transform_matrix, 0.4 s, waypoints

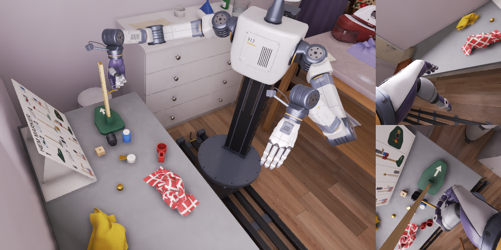R 598 -429 188, 48 72 -50, -21 -46 -86, 0, tips 17 36 106, 19 52 107, 6 44 64, -10 42 57, -22 41 52. L 570 256 244, 0 0 -100, -100 0 0, 96, tips 15 12 123, 21 -106 124, 4 -106 125, -13 -107 122, -28 -104 102. Base. Camera 1312 289 991, -64 -32 -70, -53 84 10
right matrix: 0.850 -0.212 0.482 0.598 -0.521 -0.463 0.717 -0.429 0.071 -0.861 -0.504 0.188; gripper: 0.000; thumb: 0.017 0.036 0.106; index: 0.019 0.052 0.107; middle: 0.006 0.044 0.064; ring: -0.010 0.042 0.057; little: -0.022 0.041 0.052
left matrix: 0.000 -1.000 0.000 0.570 -1.000 0.000 0.000 0.256 0.000 0.000 -1.000 0.244; gripper: 0.096; thumb: 0.015 0.012 0.123; index: 0.021 -0.106 0.124; middle: 0.004 -0.106 0.125; ring: -0.013 -0.107 0.122; little: -0.028 -0.104 0.102
base: 0.000 0.000 0.000

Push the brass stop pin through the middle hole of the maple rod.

right matrix: 0.848 -0.211 0.487 0.603 -0.525 -0.465 0.713 -0.431 0.075 -0.860 -0.505 0.188; thumb: 0.018 0.040 0.104; index: 0.020 0.048 0.105; middle: 0.006 0.045 0.065; ring: -0.011 0.042 0.057; little: -0.021 0.041 0.052
